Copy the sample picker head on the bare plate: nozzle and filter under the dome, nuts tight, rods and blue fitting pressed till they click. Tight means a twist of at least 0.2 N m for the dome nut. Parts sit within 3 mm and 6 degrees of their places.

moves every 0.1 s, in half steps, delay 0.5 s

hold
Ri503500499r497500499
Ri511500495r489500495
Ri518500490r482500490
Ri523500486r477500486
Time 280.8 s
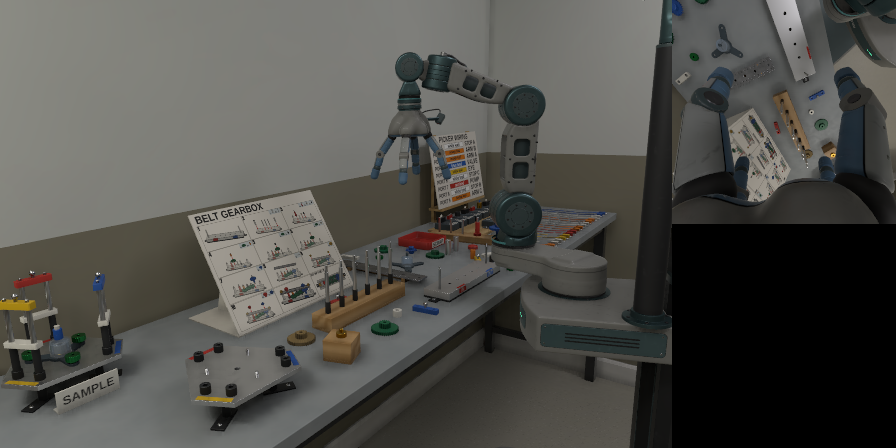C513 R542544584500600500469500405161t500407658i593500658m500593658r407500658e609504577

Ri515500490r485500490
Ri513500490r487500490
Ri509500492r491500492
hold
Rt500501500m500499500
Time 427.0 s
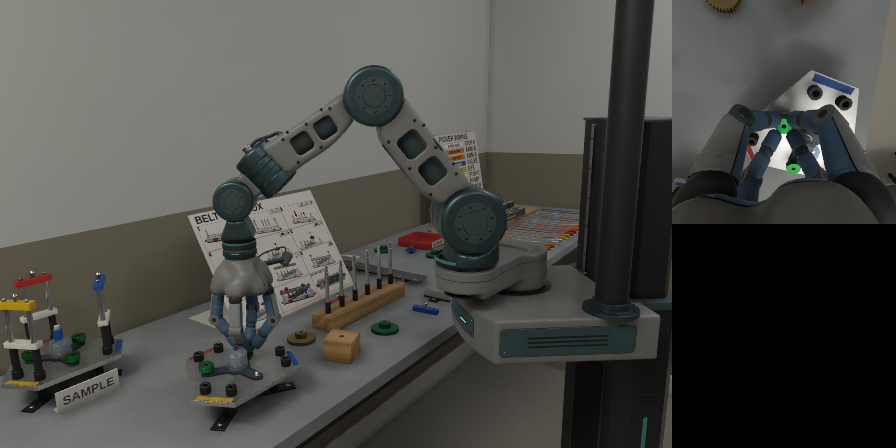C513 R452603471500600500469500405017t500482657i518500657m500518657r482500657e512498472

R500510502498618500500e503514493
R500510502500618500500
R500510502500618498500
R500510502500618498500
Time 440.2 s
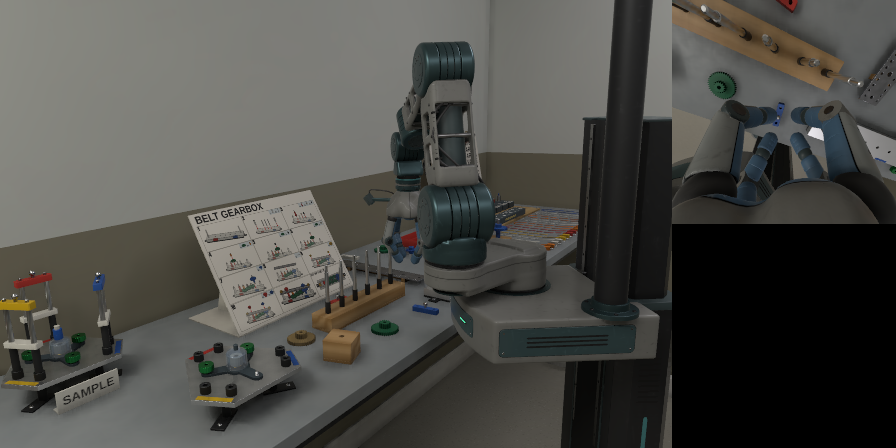C513 R541590560500600500588500547033t500474657i526500658m500526657r474500658e545487501

R590506569500494500500
R591506565500494500500
R591506565502496500500
R591504565502496500500
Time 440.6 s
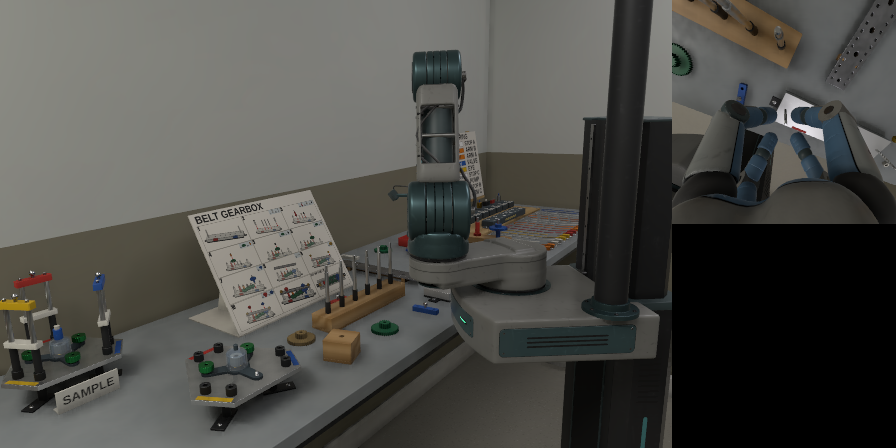C513 R558590576500600500586500551033t500474657i526500658m500526657r474500658e547490517

R591504565502494498500
R591506565502494498500e547542568
R591506565502494500500e551542567
R593506565502494500500
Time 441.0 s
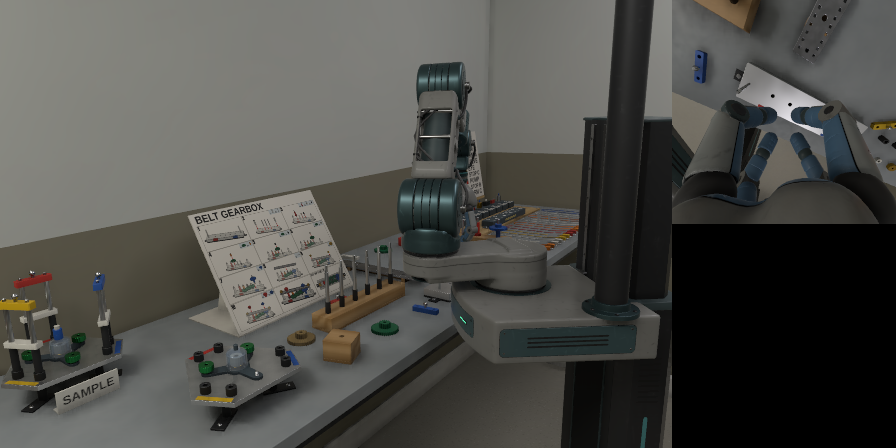C513 R578592591500600499584501554033t500474657i526500658m500526657r474500658e555495534

R593506565
R586506562502496500500
R580504557502494500500
R562504545
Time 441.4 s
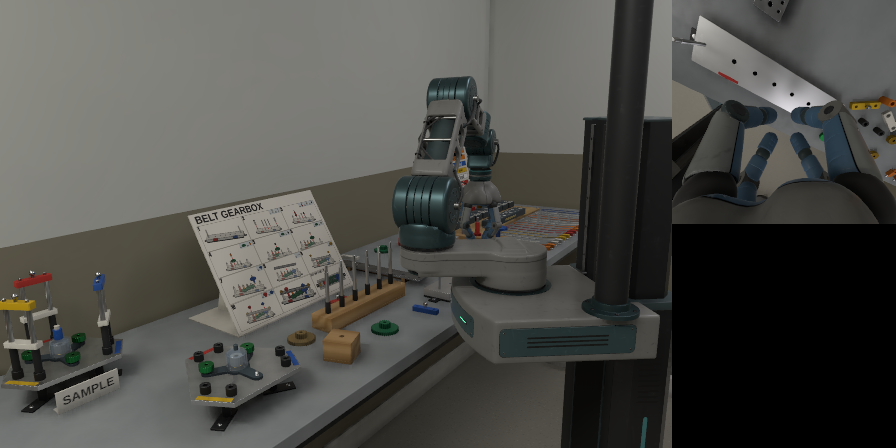C513 R597593605500600499582501558033t500474657i526500658m500526657r474500658e565503549

R541502530
R518500513
hold
hold
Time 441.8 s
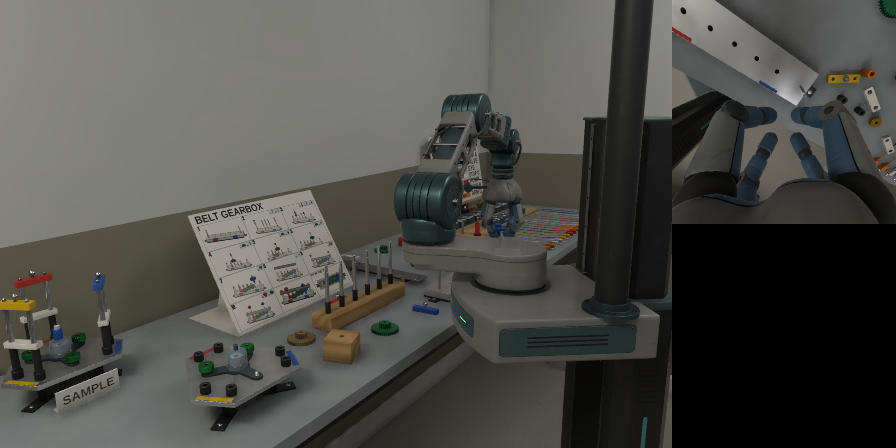C513 R616594619500600500579501561033t500474657i526500658m500526657r474500658e577511564

hold
R500514500t500497500i503500500m500503500r497500500
R498530500500498500500
R498554498i503500500
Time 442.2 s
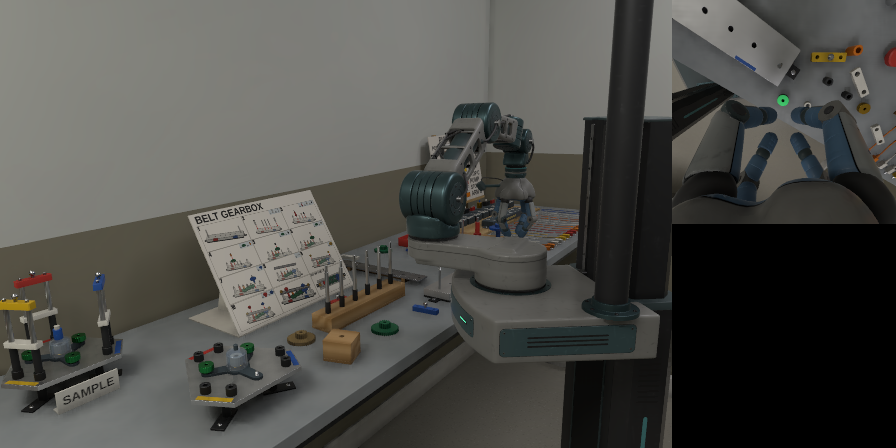C513 R623594624500600500579500562033t500474657i526500658m500526657r474500658e581513568

R498572500
R498580500500500498500t500499500
R500576500e503538508
R500560500
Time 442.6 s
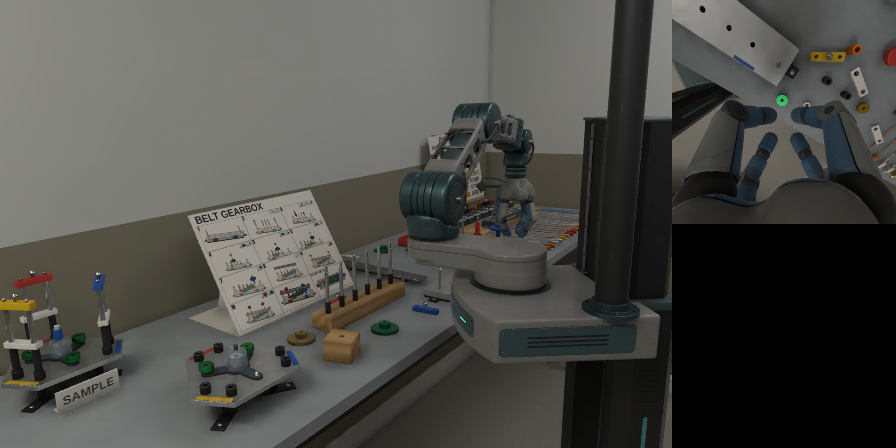C513 R623596624500600500579500562036t500473657i527500658m500527657r472500658e581514569

R500544500
R500528500
R500516498
R500506500
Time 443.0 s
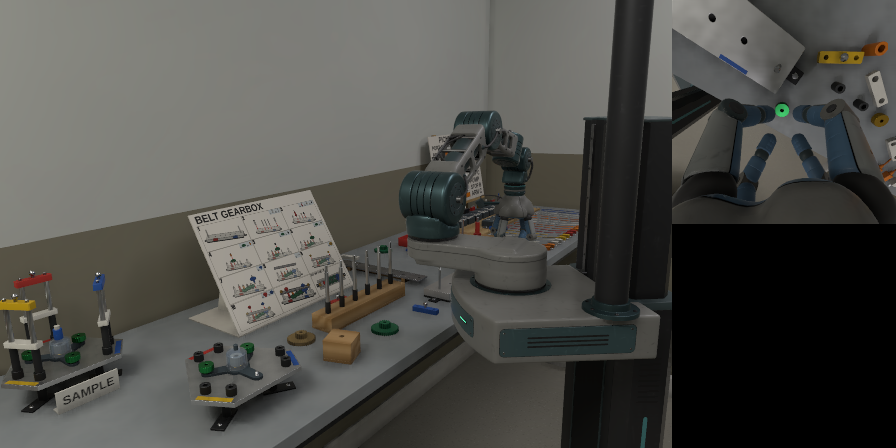C513 R623611624500600500578500562039t500471657i529500658m500529657r471500658e582521571

hold
hold
hold
Rt500504500i495500500m500496500r506500500
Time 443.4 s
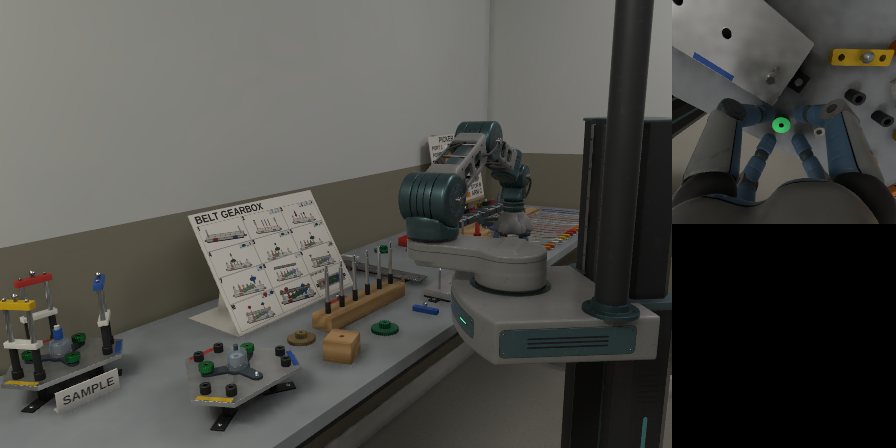C513 R623620624500600500578500562040t500470657i529500658m500529657r471500658e583525572

hold
Rt500505500i495500500m500496500
Rt500505500i495500500m500496500r506500500
Rt500505500i495500500m500496500r506500500
Rt500505500i495500500m500496500r506500500
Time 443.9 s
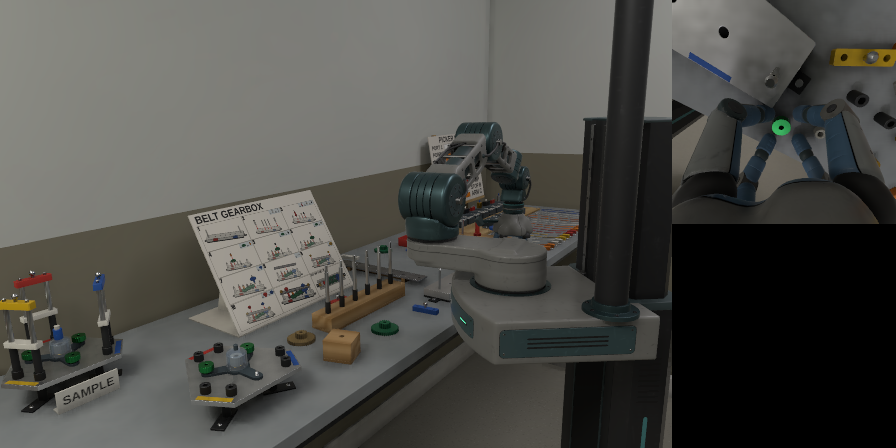C513 R623620624501600500578500562038t500471657i529500658m500528657r472500658e583525572

Rt500505500i497500500m500496500r503500500
Rt500499500i500500499m500496500r501500499
Rt500501499i497500499m500500501r503500499
Rt500505497i491500496m500495497r509500496
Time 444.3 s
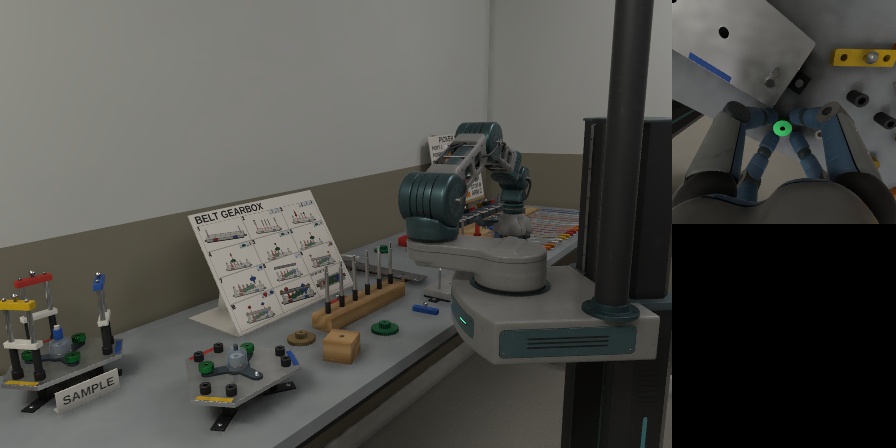C513 R623620624501600500578500562027t500477657i522500658m500523657r479500658e583525572

R500500500t500510496i486500494m500490495r514500494
Rt500512495i483500492m500485492r518500491
R500496500
R500490500t500510496
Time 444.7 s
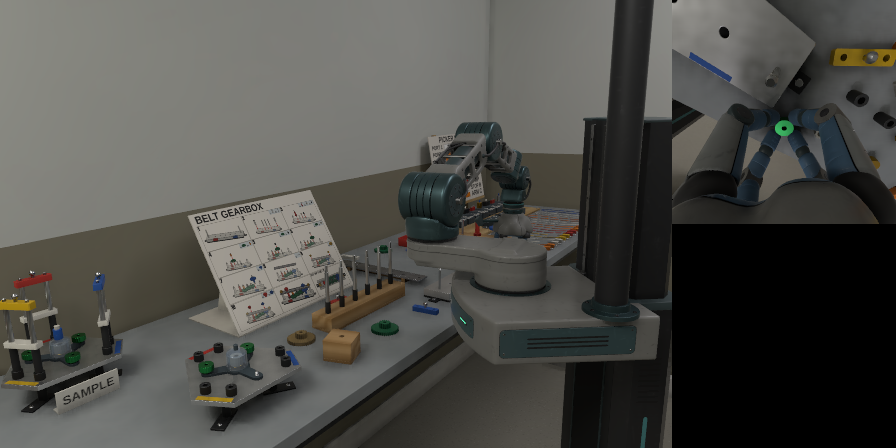C513 R623620624501600500578500562024t500478658i522500658m500521658r480500658e583525572

R500474500
R500452500
R500432500
R500416500
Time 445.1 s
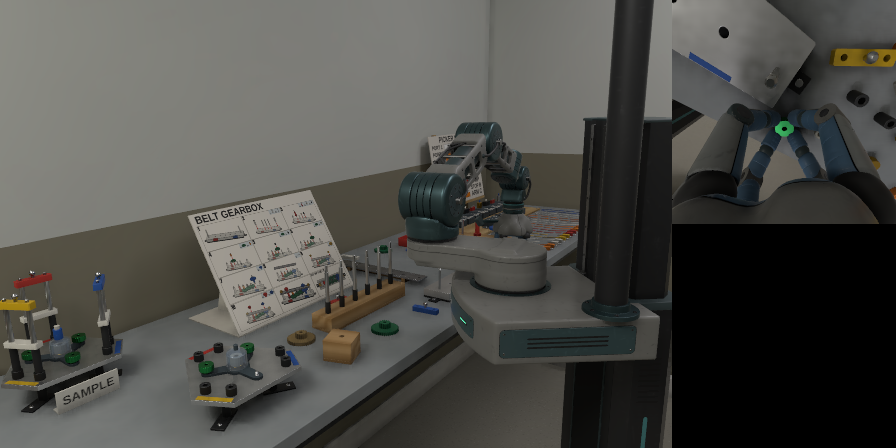C513 R623620624501600500578500562020t500480657i520500658m500520657r481500658e583525572

R494412499
R482416499
R462432500
R439450501
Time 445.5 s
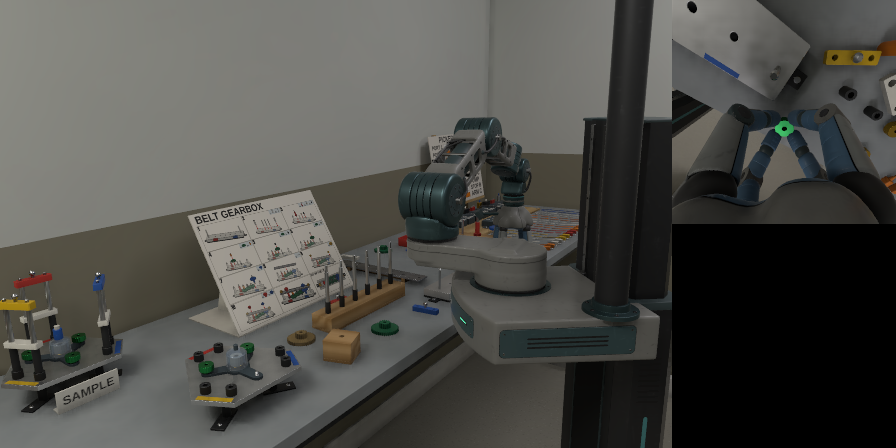C513 R623611624501600500578499562020t500480657i520500658m500520657r481500658e582520570

R437466500
R451478499
R474488500
R490496500
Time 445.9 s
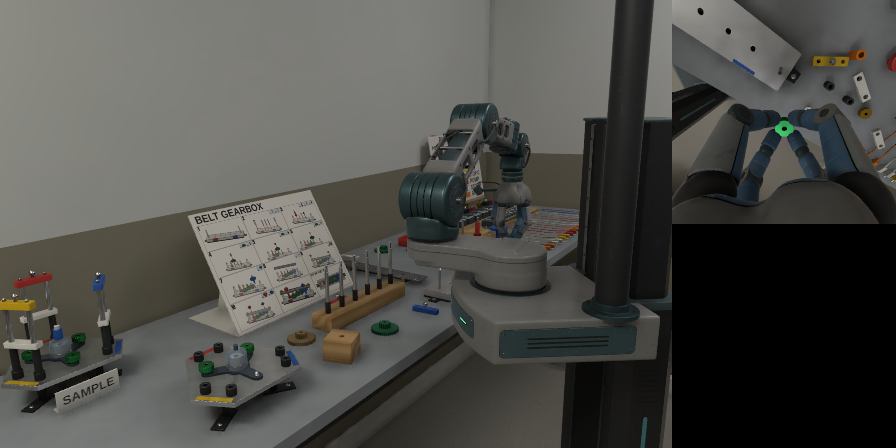C513 R619593624501600500578499562020t500480657i520500658m500520657r481500658e577512567

hold
R500500500
hold
B500500502
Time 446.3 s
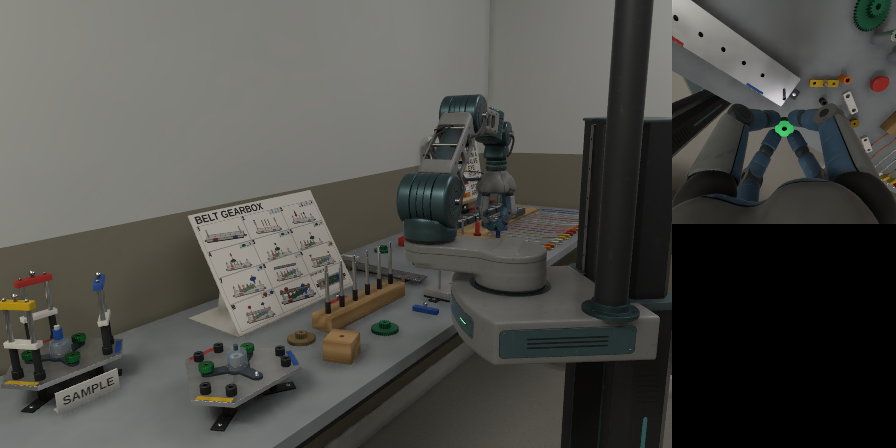C513 R609588624501600500578499562020t500480657i520500658m500520657r481500658e571508564

B499500509
B498500520
R498500500 B497500532
B496500542
B495500551
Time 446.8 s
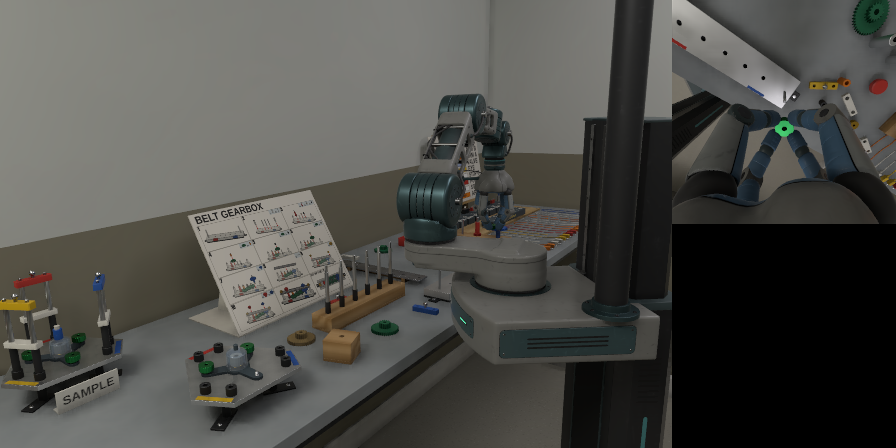C513 R608588624501600500578500562020t500480657i520500658m500520657r481500658e571508564

B494500559
R498500500 B493500565
B493500570
B492500574
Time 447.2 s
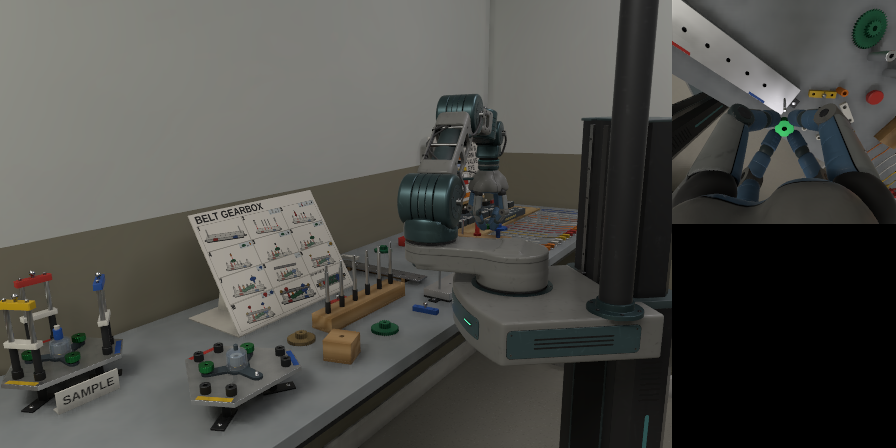C513 R601588624500600500574500568020t500480657i520500658m500520657r481500658e567508561

B492499577
B492499579
B492499578
B492499576
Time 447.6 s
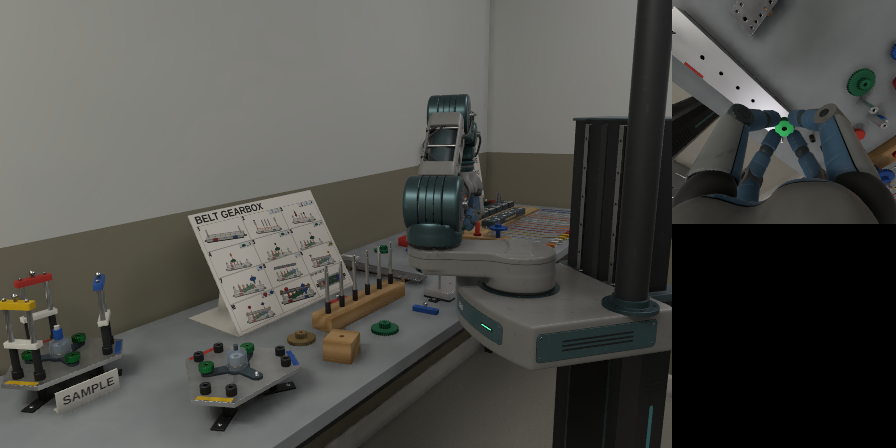C513 R580588623501600500560500580020t500480657i520500658m500520657r481500658e558508555

B493499573
B493500568
B493500561
B494500553
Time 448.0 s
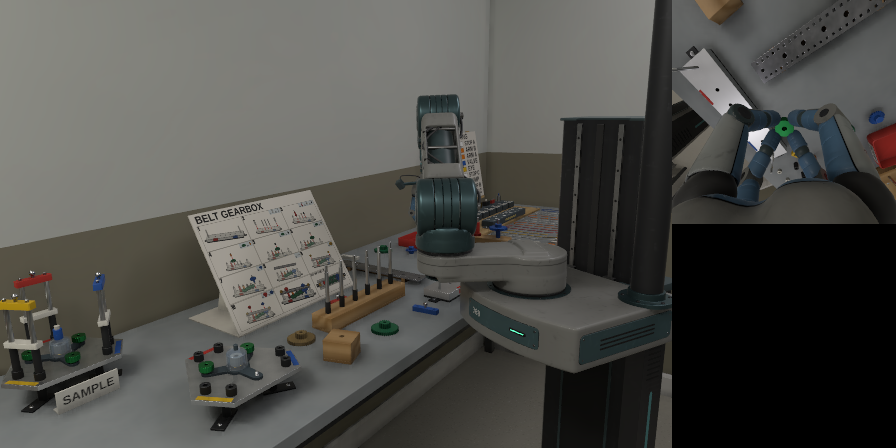C513 R556588617501600500539500592020t500480657i520500658m500520657r481500658e551508545

B496500545
B497500536
R502500500 B497500526
B498500514
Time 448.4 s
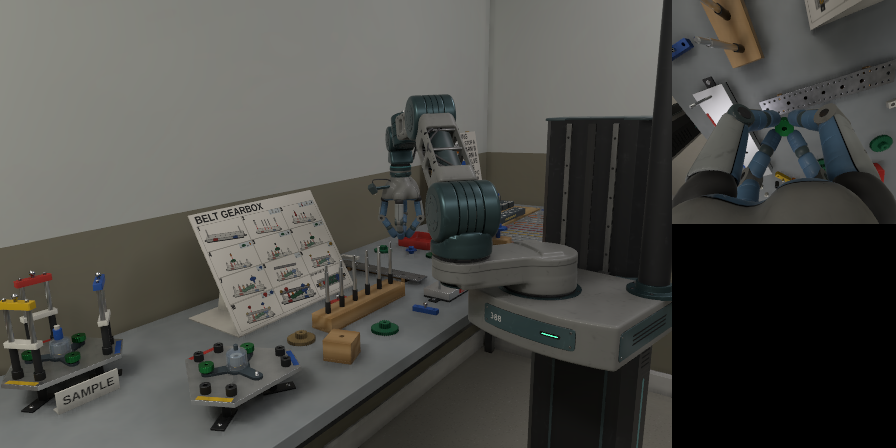C513 R535588605501600500518500598020t500480657i520500658m500520657r481500658e546508534

R502500502 B501500504
B511500500
B525500499
Rt500510495i484499492r516499492 B539500499
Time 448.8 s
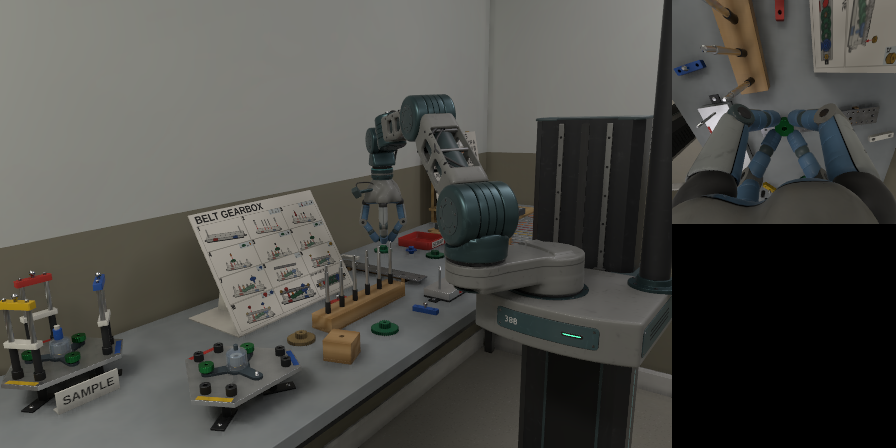C513 R524588597501600500505500600020t500480657i520500658m500520657r481500658e544508528

B549500500
B555500500
B556500500
B552500500
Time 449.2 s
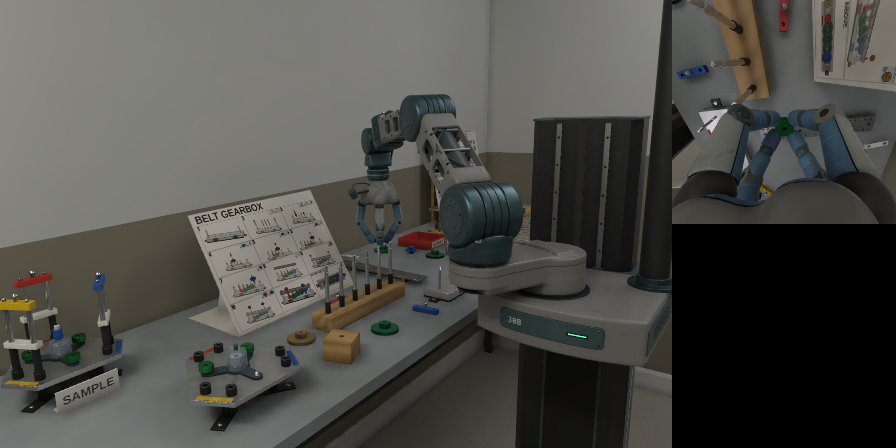C513 R521588594500600500504500600020t500480657i520500658m500520657r481500658e541508524

B543500500
B531500500
B517500500
hold
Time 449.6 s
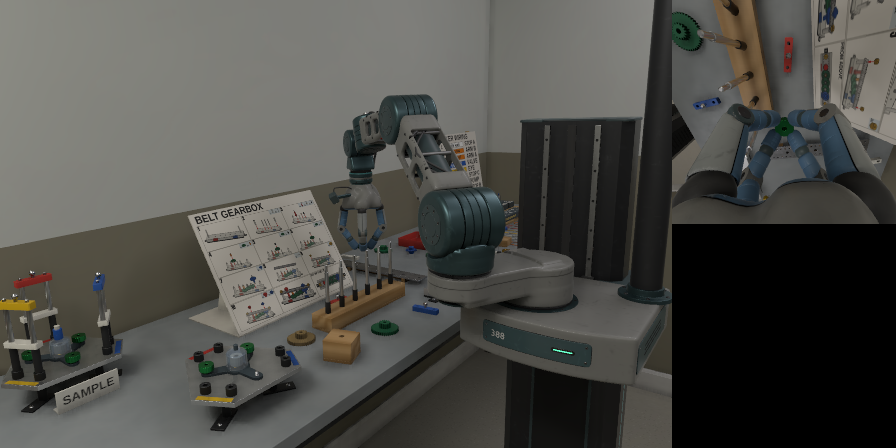C513 R507588576500600500504500600020t500480657i520500657m500520657r481500658e526508506

hold
hold
hold
R492496487
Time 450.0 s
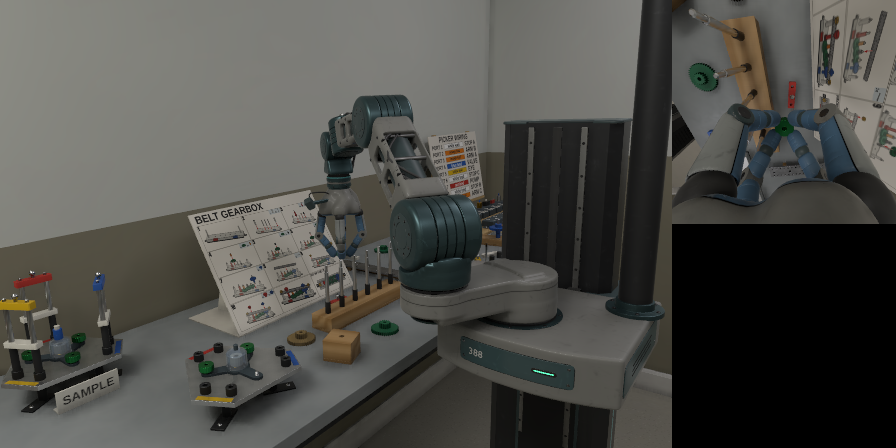C513 R495588563501600501504499600020t500480657i520500657m500520657r481500658e517508495

R482492472
R464486447500498500500i484499493r517499492
R451482429i484499493r517499492
R445478415500496500500i484499493r516499492
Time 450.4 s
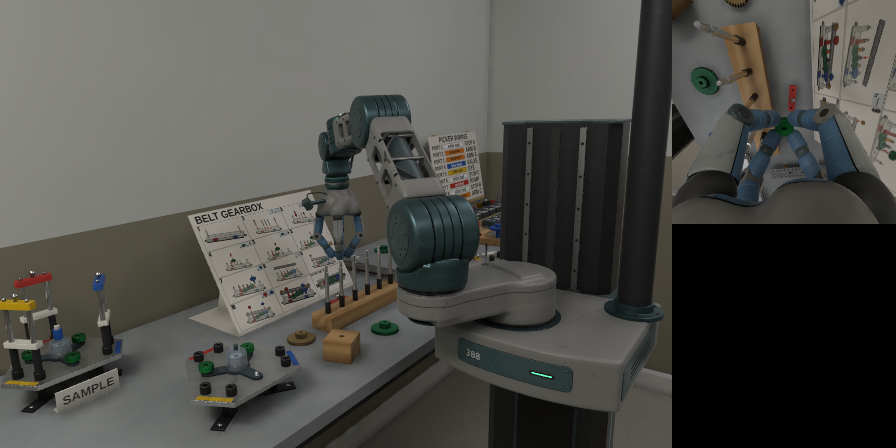C513 R495588563500600500504500600020t500480657i520500657m500520657r481500658e517508495

R444478411i484499492r516499492
R445484407i484499492r516499492
R451490404498496500500i484499492r516499492
R458498401i484499493r516499492
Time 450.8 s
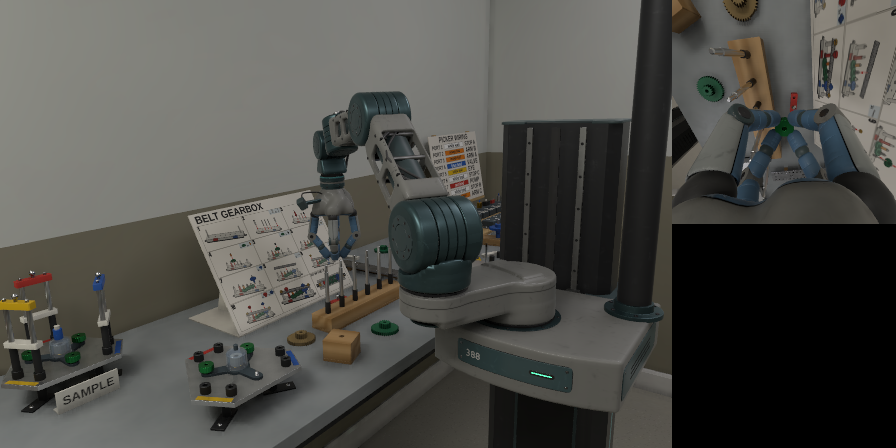C513 R490586555500600501503499600020t500480657i520500658m500520657r481500658e515505488

R466504398500496500500i484499492r516499492
R470508395i484499492r516499492
R470508395i484499492r516499492
R470510395498496500500i484499492r516499492e512496446
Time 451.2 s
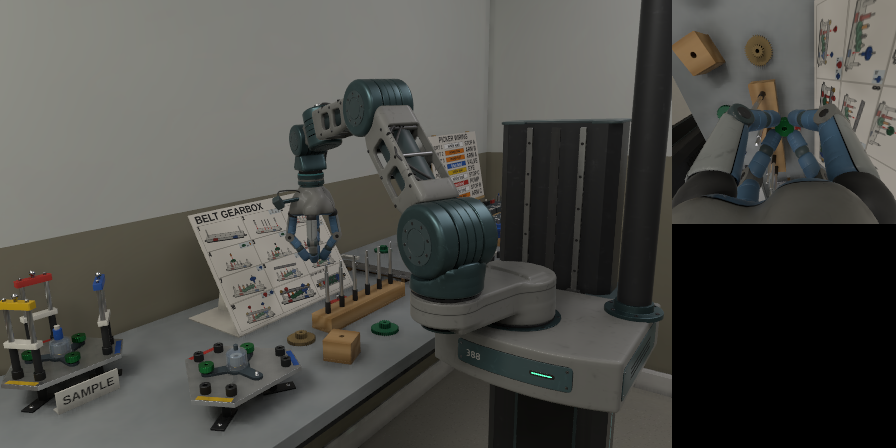C513 R478582536500600501501499600020t500480657i520500658m500520657r481500658e515500474

R470510395i484499492r516499492e512498448
R472510395500496500500i484499492r516499492e510496448
R474510395i484499492r516499492
R478516394498496500500i484499492r516499492
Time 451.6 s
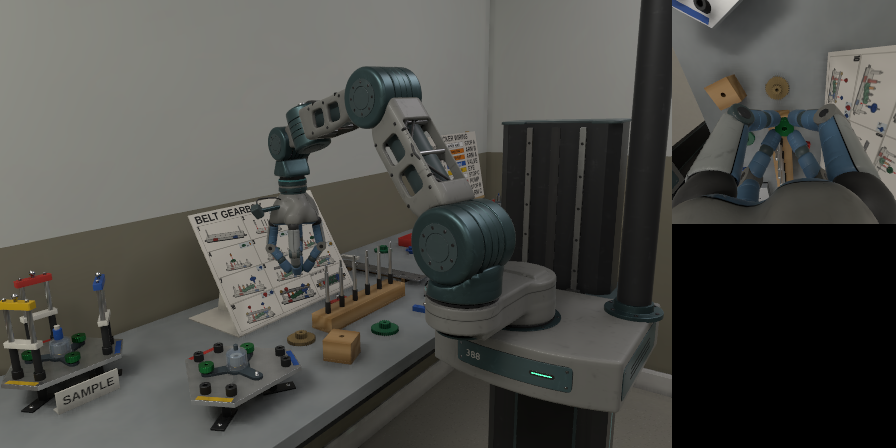C513 R471583514500600501499499600020t500480657i520500658m500520657r481500658e517497460

R484520393i484499492r516499492
R486522395500496500500i484499492r516499492
R488522395i484499492r516499492
R488522397500496500500i484499492r516499492
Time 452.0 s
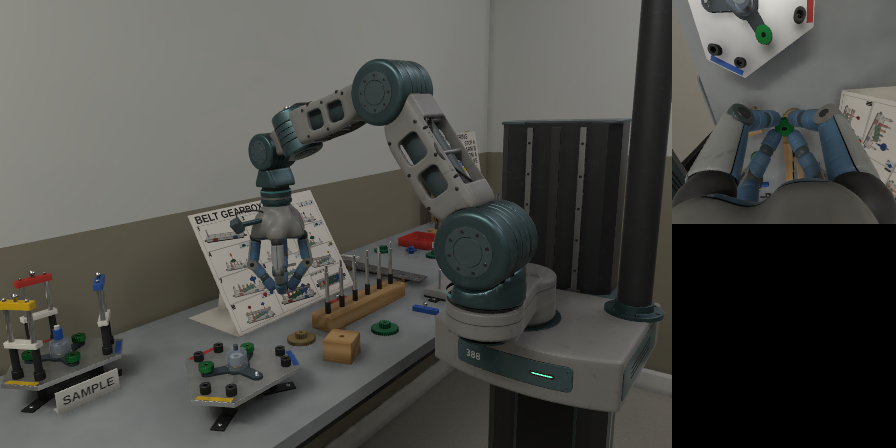C513 R465586492500600501496499600020t500480657i520500658m500520657r481500658e519496449

R490522406i484498492r516498492
R493516428i484498492r516498492
R495510454498498500500i484498492r516498492
R499504478i484498492r516498492
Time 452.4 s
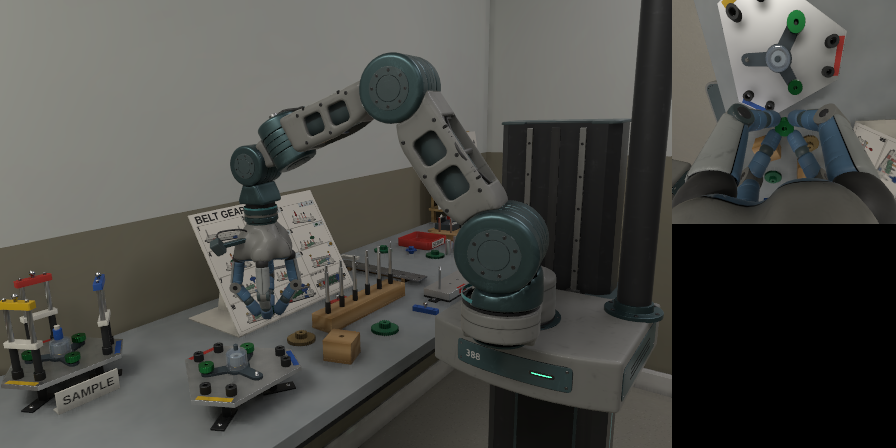C513 R462590469500600501494499600020t500480657i520500658m500520657r481500658e521496439

Ri484498492r516498492
Ri484498492r516498492
Ri484498492r516498492
Ri484498492r516498492
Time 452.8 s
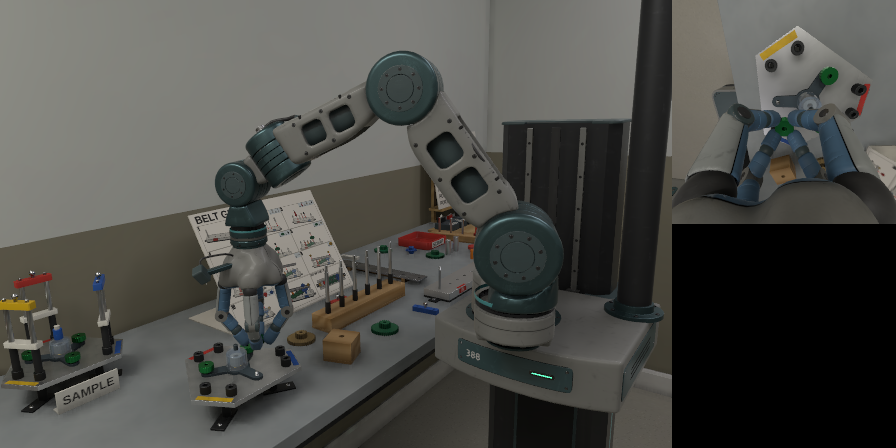C513 R460594452500600501493499600020t500480657i520500658m500520657r481500658e521496433

Ri484498492r516498492
R500502500i484498492r516498492
R500504500i484498492r516498492
R500508500i484498492r516498492
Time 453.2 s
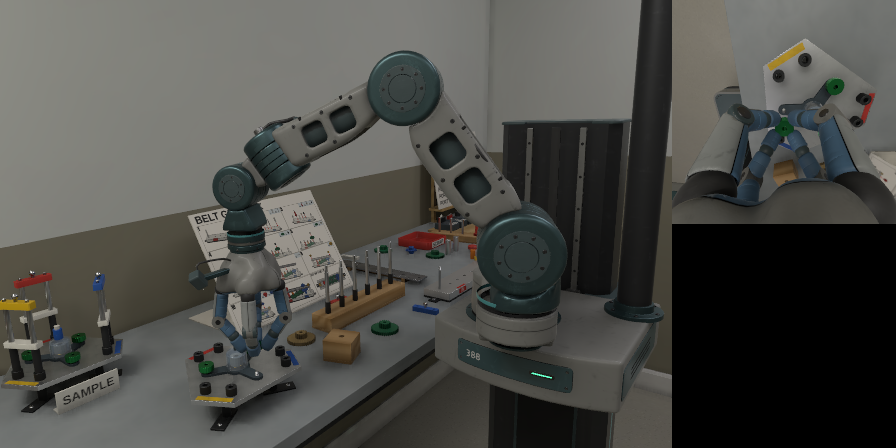C513 R460594450500600500492500600020t500480657i520500658m500520657r481500658e522496433

R500514500i484498492m501485493r516498492
R500522500i484498492r516498492
R500530498t500509496i484498492r516498492
R500532498i484498492r516498492
R500530500i484498492r516498492
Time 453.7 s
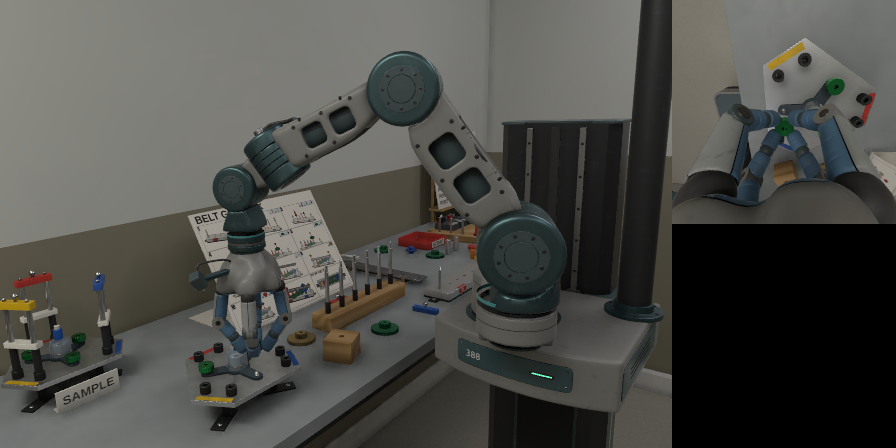C513 R460595450500600500492500600020t500480657i520500658m500520657r481500658e521496433

R500522502i484498492r516498492
R500512502i484498492r516498492
R500506500i484498493r517498492
Ri484498493r517498492
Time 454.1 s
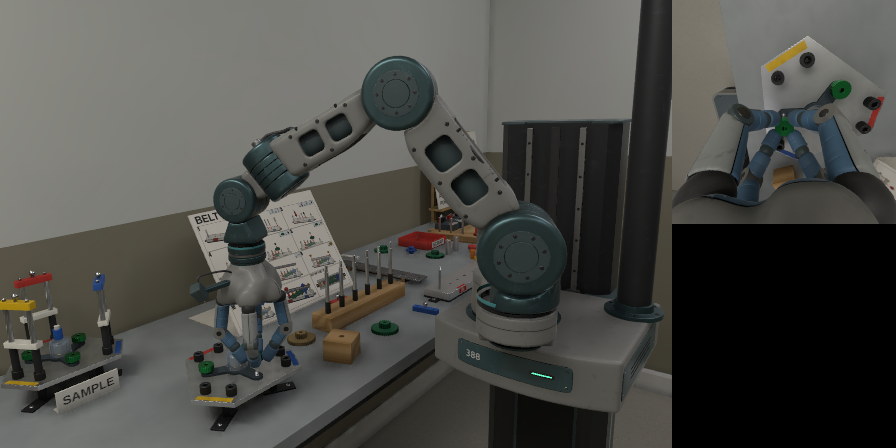C513 R460601450501600500492500600020t500480657i520500658m500519657r481500658e519498434

Ri484498492r516498492
Ri484498492r517498492
Ri484498492r517498492
Rt500505498i492499496m500493496r509499496
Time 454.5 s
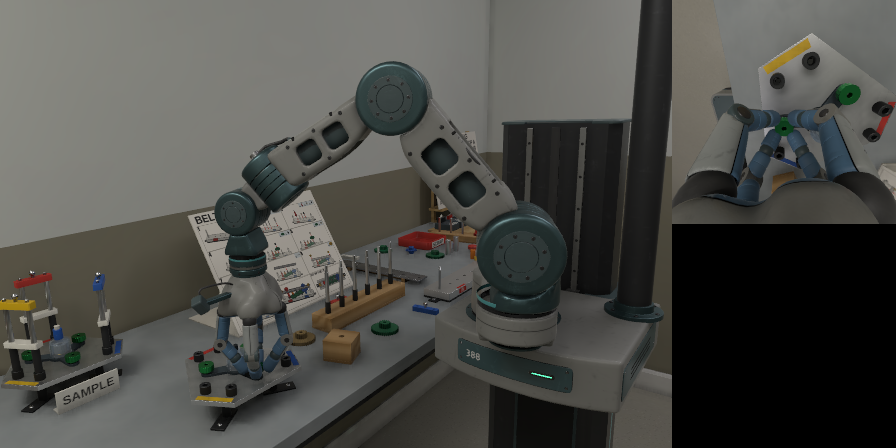C513 R460604450500600500492500600020t500480657i520500658m500519657r481500658e518499434

Rt500501500i500500501m500501500r500500499
Rt500498500i502500500m500502500r498500500
Rt500496500i503500500m500503500r497500500
hold
hold
R500498500i501500500r497500500
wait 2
Rm500501501
R500494500
